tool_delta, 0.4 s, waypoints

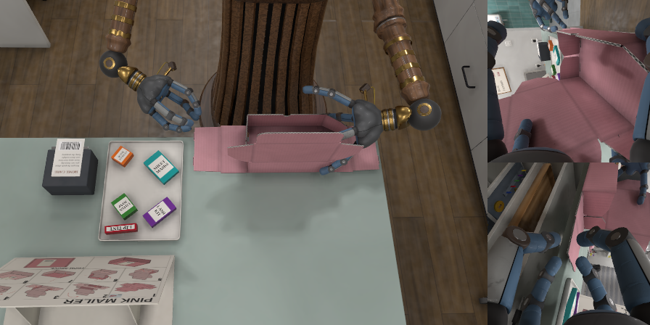R -119 1188 658, 82 27 -50, -20 -68 -70, 40, tips 0 -30 179, 30 0 179, 0 30 179, -30 0 179. L 237 1084 571, -93 37 2, 28 66 70, 195, tips 0 119 173, 115 0 176, 1 -112 177, -123 -2 171. Base. Camera 2040, 3 92 40, 100 -4 0

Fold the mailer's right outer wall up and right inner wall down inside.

R472474524495499501501t500500500i500500500r500500500 L500500500t500498501i500500500m499498499r506503503 B500499500
